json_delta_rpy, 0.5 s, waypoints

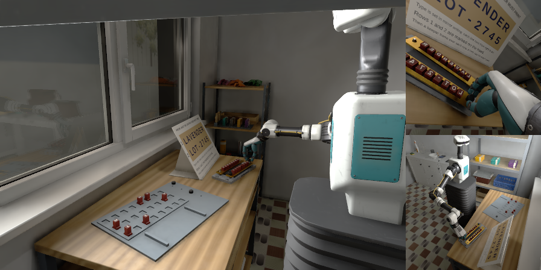R 454 -613 61, 0 0 -100, 98 -20 0, 14, tips 15 31 124, 24 59 125, 6 60 125, -10 42 59, -22 40 54. Base. Camera 134 749 544, 40 -88 -25, -91 -41 2

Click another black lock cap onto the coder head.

{"arm": {"position": {"x": 0.0, "y": 0.1, "z": -8.3}, "grip": 0.00, "thumb": {"thumb_x": -0.4, "thumb_y": 4.8, "thumb_z": -1.1}, "index": {"index_x": -0.7, "index_y": -1.5, "index_z": -0.6}, "middle": {"middle_x": -0.1, "middle_y": -3.2, "middle_z": -1.2}, "ring": {"ring_x": 0.0, "ring_y": 0.1, "ring_z": -0.2}, "little": {"little_x": 0.5, "little_y": 0.0, "little_z": 0.8}}, "base": {"forward": -0.1, "left": 0.0, "turn_left": 0.0}}
